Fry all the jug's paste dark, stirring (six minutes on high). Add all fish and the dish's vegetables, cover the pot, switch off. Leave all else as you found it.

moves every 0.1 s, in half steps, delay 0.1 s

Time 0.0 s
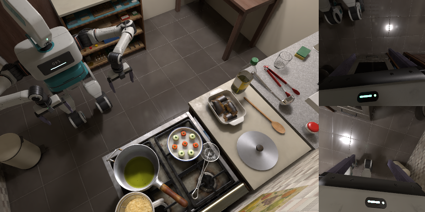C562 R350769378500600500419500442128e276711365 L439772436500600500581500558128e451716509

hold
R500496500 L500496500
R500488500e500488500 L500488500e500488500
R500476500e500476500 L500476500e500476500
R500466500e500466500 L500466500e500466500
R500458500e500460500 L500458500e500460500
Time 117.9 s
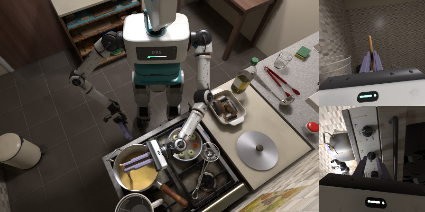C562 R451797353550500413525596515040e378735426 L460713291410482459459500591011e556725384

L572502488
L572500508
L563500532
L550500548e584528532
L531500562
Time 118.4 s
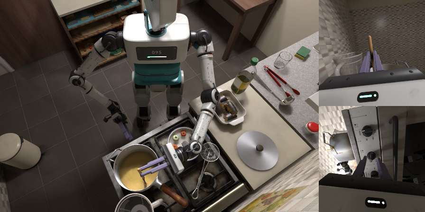C562 R451797353550500413525596515040e378735426 L479713288411483458458500591011e568726385

L512500572
L487500570
L466498564
L448498548
L437500528
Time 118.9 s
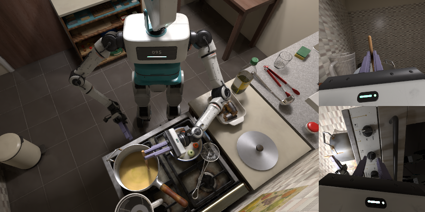C562 R451797353550500413525596515040e378735426 L479713306411483458458500591011e583733394

L430498502
L433500479
L449500456
L470500440
L498498435
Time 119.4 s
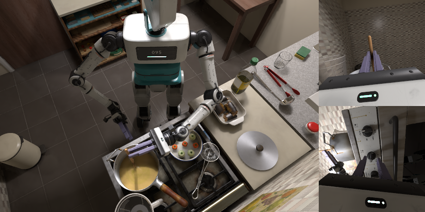C562 R451797353550500413525596515040e378735426 L463713304410482459458500591011e570733390

L526500441
L552500463
L563500489
L552500525
L527500552
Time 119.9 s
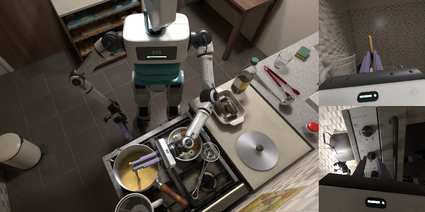C562 R451797353550500413525596515040e378735426 L471713292411483459458500591011e567728386

L486500550
L455500531
L447500492
L462500456
L499500444
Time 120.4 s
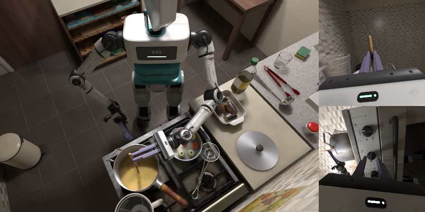C562 R451797353550500413525596515040e378735426 L467713300411483459458500591011e570732389

L536500448
L560500475
L567498505
L556500538e576516526
L536500560
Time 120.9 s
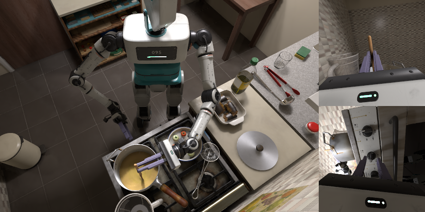C562 R451797353550500413526596515040e378735426 L474713291411483459458500591011e569728387

L509500568
L481500568
L458498556
L441500539
L431500515
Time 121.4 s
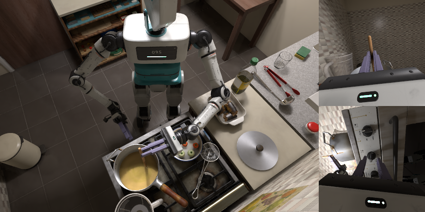C562 R451797353550500413525596515040e378735426 L476713308411483458458500591011e583733395

L429500493
L437500470
L448500457
L472500469
hold
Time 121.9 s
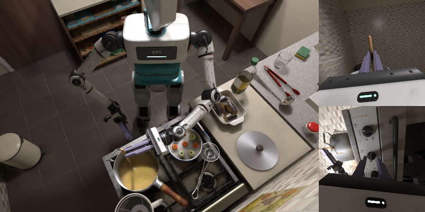C562 R451797353550500413525596515040e378735426 L458713305410482459459500591011e567733389

hold
hold
hold
hold
hold
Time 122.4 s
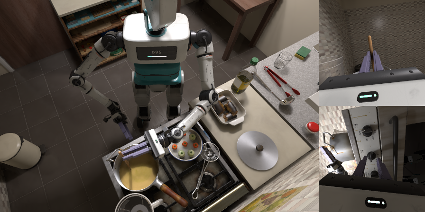C562 R451797353550500413525596515040e378735426 L457713303411483459458500591011e566732389

hold
hold
hold
L496500468
L495500438
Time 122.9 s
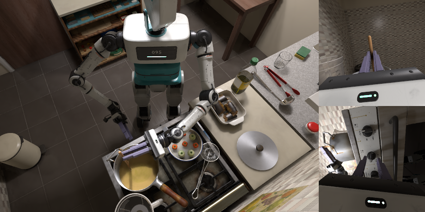C562 R451797353550500413525596515040e378735426 L457713303411483459458500591011e566732389

L508500432
L528500436
L550500451
L561500466
L570500487
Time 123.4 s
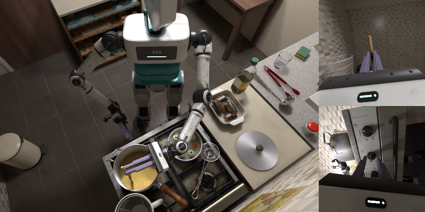C562 R451797353550500413525596515040e378735426 L463713288410483459459500591011e555724383

L570500509
L562502534
L548500552
L524500564
L500498569e558524532
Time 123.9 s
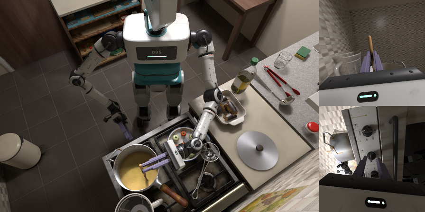C562 R451797353550500413525596515040e378735426 L480713292411483458458500591011e572729388

L474498565
L454500550
L436500524
L432500496
L447498466
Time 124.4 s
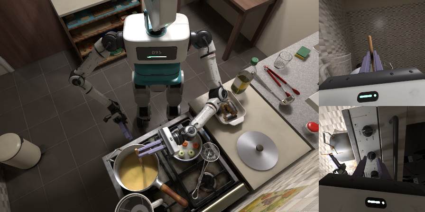C562 R451797353550500413525596515040e378735426 L472713306411483459458500591011e578734393

L471500445
L508500443
L541500458
L554498494
L546500530
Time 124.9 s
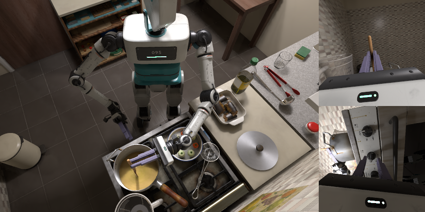C562 R451797353550500413526596515040e378735426 L467713295410483459458500591011e567730387

L509500551
L471500551
L444500521
L440500484
L457500452
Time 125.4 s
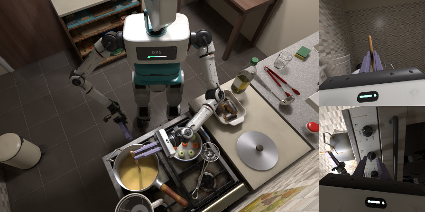C562 R451797354550500413525596515040e378735426 L468713303411483458458500591011e573733391

L485500436
L517500436
L543500448
L561500471
L571500494
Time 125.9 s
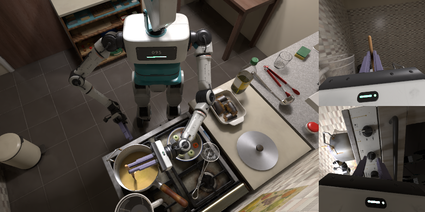C562 R451797353550500413526596515040e378735426 L466713289410483459459500591011e559726384

L567500521
L556500542
L536500560e576524535
L515500569
L491498570
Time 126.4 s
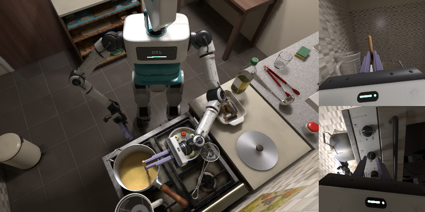C562 R451797353550500413525596515040e378735426 L482713294411483458458500591011e577731390

R500500500 L469498565
L449500551
L438500535
L430500513
L430498491
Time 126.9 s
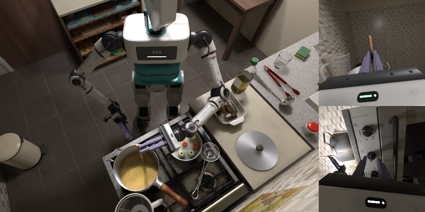C562 R451797353550500413525596515040e378735426 L473713311411483459458500591011e582735395

L437500470
L449500451
L469500438
L489500431
L514500432
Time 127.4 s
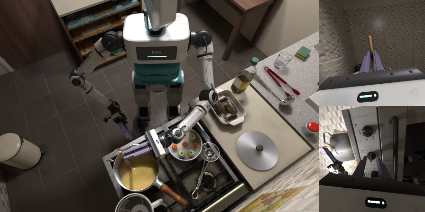C562 R451797353550500413525596515040e378735426 L458713302410482459459500591011e564732388

L533500440
L553500455
L564500474
L570500503
L564500528
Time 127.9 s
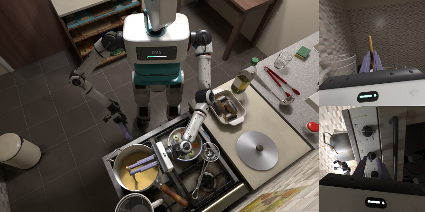C562 R451797353550500413526596515040e378735426 L466713288411483459458500591011e560725384

L542502550
L517500565
L483498562
L457498547
L441500513
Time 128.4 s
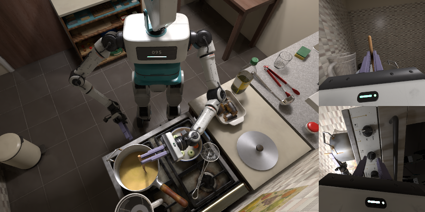C562 R451797353550500413525596515040e378735426 L476713301411483458458500591011e577733392

L444500477
L478500454
L510500448
L517498464
hold
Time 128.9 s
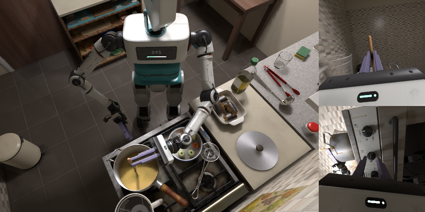C562 R451797353550500413526596515040e378735426 L467713297411483459458500591011e566731388

hold
hold
hold
L529502509
L554500522
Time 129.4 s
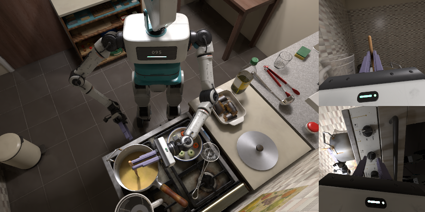C562 R451797353550500413525596515040e378735426 L468713294411483459458500591011e565730387

L541500543e566514524
L505498562
L467500556
L445500536
L433500505
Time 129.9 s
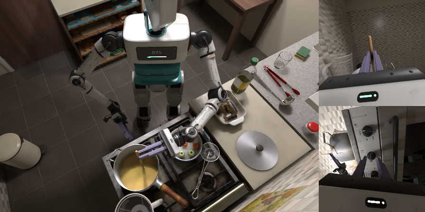C562 R451797353550500413525596515040e378735426 L474713304411483458458500591011e578734393

L434500477
L451498450
L474500436
L500500431
L523500434
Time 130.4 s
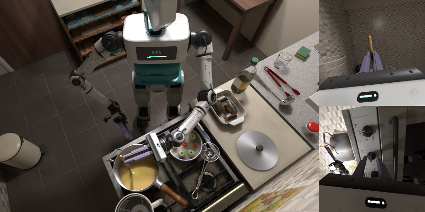C562 R451797353550500413525596515040e378735426 L459713299410482459459500591011e561731387

L545500447
L561500462
L571500484
L573500506
L563502530
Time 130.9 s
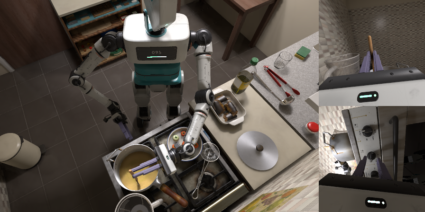C562 R451797353550500413526596515040e378735426 L471713285411483459458500591011e559724383

L551500549
L533500563
L513500570
L489500569
L469498565
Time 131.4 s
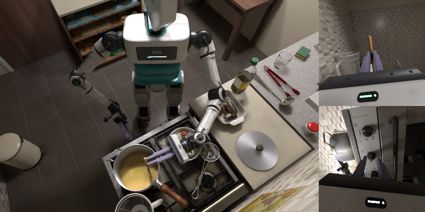C562 R451797353550500413525596515040e378735426 L483713299411483458458500591011e579733393

L451498551
L439500534
L431500511
L429498489
L441500463
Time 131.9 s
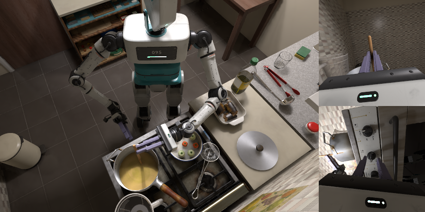C562 R451797353550500413525596515040e378735426 L470713310411482459458500591011e578736395

L457500446
L481500434
L506500431
L536500443
L556498462
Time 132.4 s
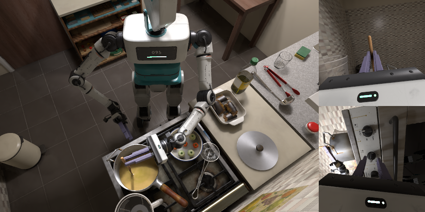C562 R451797353550500413525596515040e378735426 L460713298410482459459500591011e561731387

L565500494e548498504
L559500524
L529502551
L496500559
L463498537
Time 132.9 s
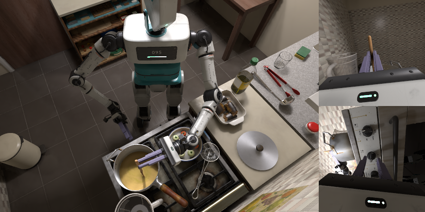C562 R451797353550500413525596515040e378735426 L475713297411483458458500591011e572732390

L448498505
L459500468
L488500445
L528500453
L558500474
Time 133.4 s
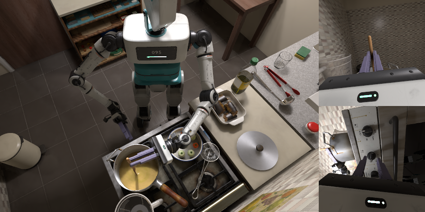C562 R451797353550500413525596515040e378735426 L466713295410482459459500591011e564731387

L566500507
L553500541
L525500562
L496498569
L468500563
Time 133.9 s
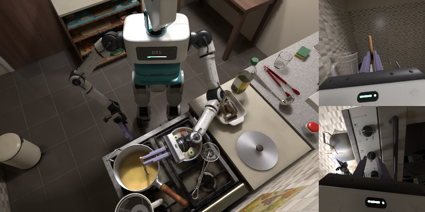C562 R451797353550500413525596515040e378735426 L479713298411483458458500591011e577733392

L448500548
L435498521
L429500499
L434500476
L445500454
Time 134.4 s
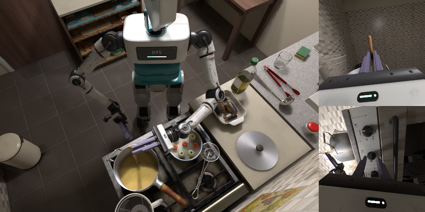C562 R451797353550500413525596515040e378735426 L465713309411482459458500591011e574736393

L465500438
L485500431
L511500431
L531500435
L549502449
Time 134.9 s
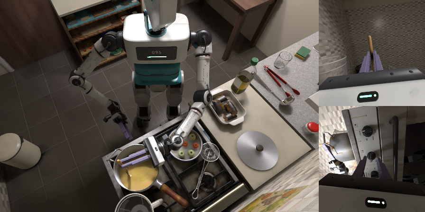C562 R451797353550500413525596515040e378735426 L457713295410482459459500591011e556729386

L560500464
L571500485
L568500504
L543502506
L514500503
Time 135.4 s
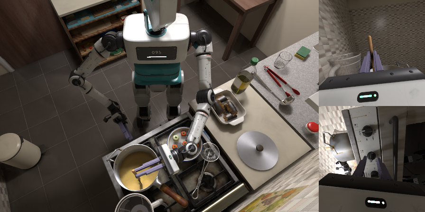C562 R451797353550500413525596515040e378735426 L474713286411483458458500591011e561725384

hold
hold
hold
L503500503
L521500522
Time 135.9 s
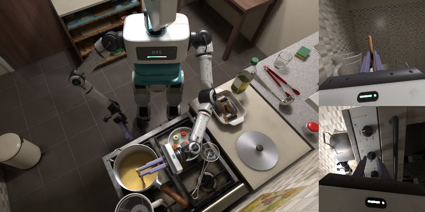C562 R451797353550500413525596515040e378735426 L476713286411483459458500591011e562726384

L538500544e570528529
L531500562
L510498571
L483498569
L463498560
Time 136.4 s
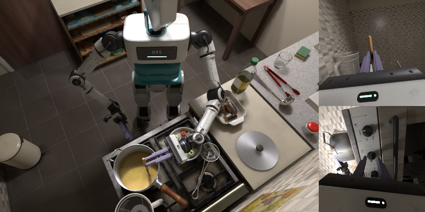C562 R451797353550500413525596515040e378735426 L482713299411483458457500591011e578733392

L443500539
L433500516
L434498486
L447500461
L474500442
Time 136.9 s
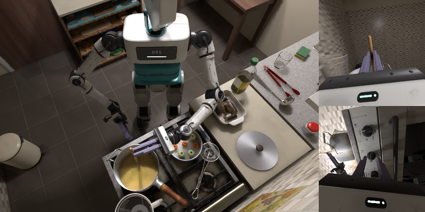C562 R451797353550500413525596515040e378735426 L467713306411482459458500591011e573735392

L504500437
L538500455
L557500482
L551498518
L524498548
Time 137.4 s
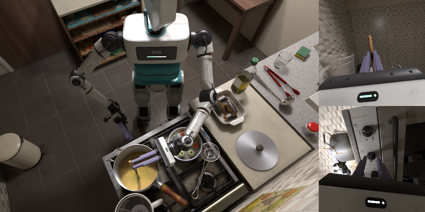C562 R451797353550500413526596515040e378735426 L470713294411483459458500591011e566731388

L482500549
L451500530
L444500490
L457500457
L488500439
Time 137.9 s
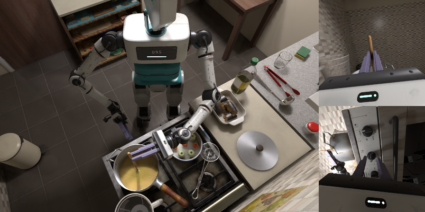C562 R451797353550500413525596515040e378735426 L465713301411483459458500591011e568734390

L521500437
L550500456
L565500479
L570500509
L561500536
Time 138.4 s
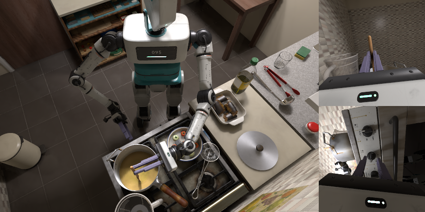C562 R451797353550500413526596515040e378735426 L472713288411483459458500591011e562728385

L543500554
L521498567e567526536
L495500571e554520533
L473500567
L453500552
